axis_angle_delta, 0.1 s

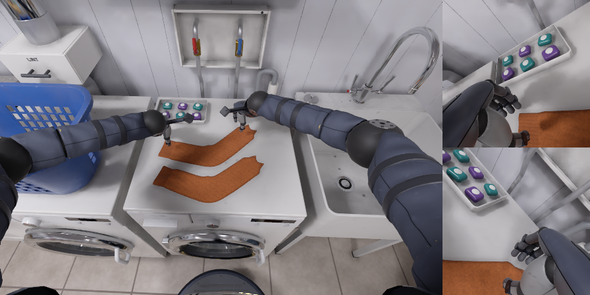R 695 -72 141, 0 0 -100, 97 25 0, 37, tips 15 21 124, 21 73 126, 4 73 126, -12 73 122, -28 76 109. L 627 201 139, 0 0 -100, -97 -25 0, 37, tips 15 -21 125, 21 -73 126, 4 -73 126, -12 -73 122, -28 -75 110. Base. Head 0 54. Camera 123 0 767, 59 0 -81, 0 -100 0

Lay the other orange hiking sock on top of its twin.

right position: -0.1 -0.1 -2.7; rotation: -0.17 -0.86 -0.47 0.1; gripper: 3.7; thumb: 0.0 0.0 0.1; index: 0.0 0.0 0.0; ring: 0.0 0.0 0.0; little: 0.0 0.0 0.0
left position: -0.2 0.0 -2.7; rotation: 0.05 -0.74 0.67 0.1; gripper: 3.7; thumb: 0.0 0.0 0.0; index: 0.0 0.0 0.0; middle: 0.0 0.0 0.0; little: 0.0 0.0 0.0
base: 0.0 0.0 0.0
